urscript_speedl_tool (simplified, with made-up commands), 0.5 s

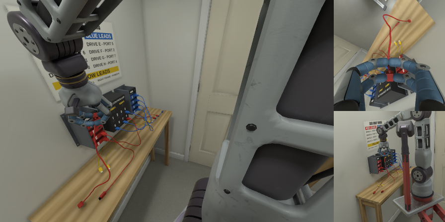R -241 235 328, -8 97 24, -96 0 -29, 0, tips 19 -8 130, 18 6 131, -18 15 129, -18 -13 130. Base. Camera 1414, 0 51 86, 100 0 0

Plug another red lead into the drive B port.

speedl(in_tool([-0.039, -0.101, 0.135, -0.20, 0.17, -0.98]), a=5)
rq_move(255)
set_thumb([0.000, 0.000, 0.000])
set_index([0.000, 0.000, 0.000])
set_middle([0.000, 0.000, 0.000])
set_ring([0.000, 0.000, 0.000])
set_base([0.000, 0.000, 0.000])
